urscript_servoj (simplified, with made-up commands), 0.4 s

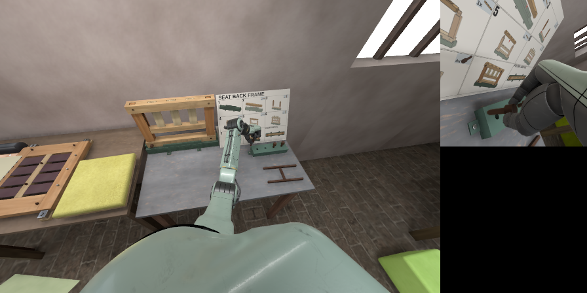R joints 50 36 73 -35 -75 26, 445 -625 131, -24 -18 -95, 14 -98 15, 5, tips 19 40 148, 21 74 150, 8 54 76, -14 51 68. Torso joints 668. Base. Head -40 50. Camera 89 -50 833, 49 -41 -77, -64 -77 0
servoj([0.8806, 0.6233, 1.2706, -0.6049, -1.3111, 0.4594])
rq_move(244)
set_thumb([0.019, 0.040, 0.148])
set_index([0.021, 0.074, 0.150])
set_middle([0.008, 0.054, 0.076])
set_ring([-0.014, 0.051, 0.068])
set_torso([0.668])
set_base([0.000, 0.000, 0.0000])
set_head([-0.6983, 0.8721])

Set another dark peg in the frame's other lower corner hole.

servoj([0.7905, 0.4520, 1.5091, -0.6701, -1.2652, 0.7521])
rq_move(255)
set_thumb([0.022, 0.055, 0.144])
set_index([0.023, 0.057, 0.145])
set_middle([0.008, 0.053, 0.077])
set_ring([-0.013, 0.052, 0.068])
set_base([0.000, 0.000, -0.0007])
set_head([-0.6964, 0.8722])
